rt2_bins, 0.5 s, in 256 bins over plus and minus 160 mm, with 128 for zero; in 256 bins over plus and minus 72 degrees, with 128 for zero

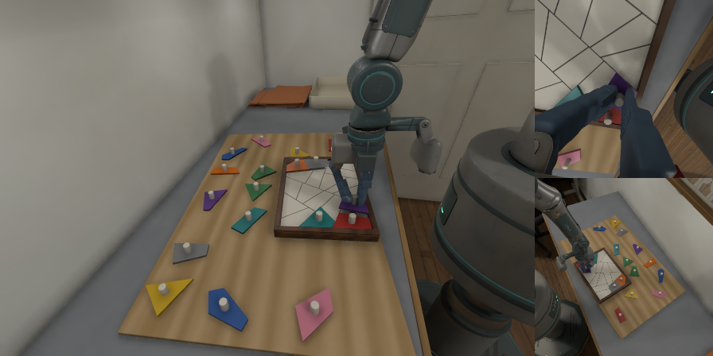R 331 175 57, -3 -1 -100, -90 -43 3, 12. Base. Camera 222 606 428, 52 -62 -59, -80 -59 -8

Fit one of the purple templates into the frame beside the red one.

0 127 129 121 128 128 129 231 128 128 128
